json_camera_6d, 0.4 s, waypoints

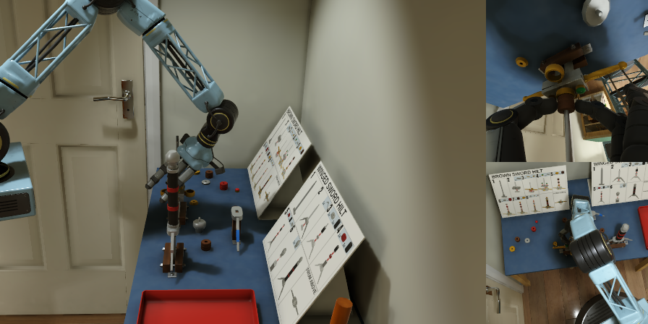R -209 64 1605, -54 70 46, -43 23 -87, 27, tips 0 -28 158, 30 106 170, 0 22 160, -30 106 171. Camera 791, 4 -93 -37
{"arm": {"position": [-0.209, 0.064, 1.605], "rotation": [0.721, 0.671, -0.175, -0.429, 0.233, -0.873], "gripper": 0.027, "thumb": [0.000, -0.028, 0.158], "index": [0.030, 0.106, 0.170], "middle": [0.000, 0.022, 0.160], "ring": [-0.030, 0.106, 0.171]}}

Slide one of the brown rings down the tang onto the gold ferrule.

{"arm": {"position": [-0.209, 0.064, 1.605], "rotation": [0.721, 0.671, -0.175, -0.429, 0.232, -0.873], "gripper": 0.042, "thumb": [0.000, -0.034, 0.158], "index": [0.030, 0.118, 0.163], "middle": [0.000, 0.031, 0.160], "ring": [-0.030, 0.117, 0.162]}}
